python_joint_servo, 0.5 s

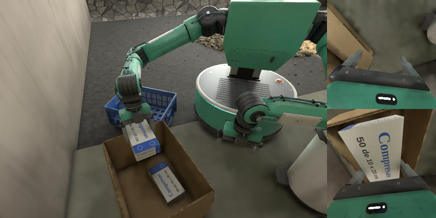R joints 47 56 -42 94 72 -85 -18, 633 -397 339, 21 18 -96, -70 72 -1, 95. L joints 64 9 -69 85 62 -103 68, 583 -39 321, 0 0 -100, 0 100 0, 110. Torso joints 68. Camera 1028 -138 857, -71 -28 -64, -34 94 -4
right.servo_j([0.823, 0.982, -0.736, 1.635, 1.259, -1.490, -0.320])
right.gripper.move(0.095)
left.servo_j([1.114, 0.152, -1.203, 1.484, 1.082, -1.795, 1.192])
left.gripper.move(0.110)
torso.move(0.068)

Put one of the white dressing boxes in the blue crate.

right.servo_j([0.519, 1.343, -0.632, 1.978, 1.330, -1.272, 0.017])
right.gripper.move(0.093)
left.servo_j([1.113, 0.152, -1.203, 1.486, 1.081, -1.795, 1.193])
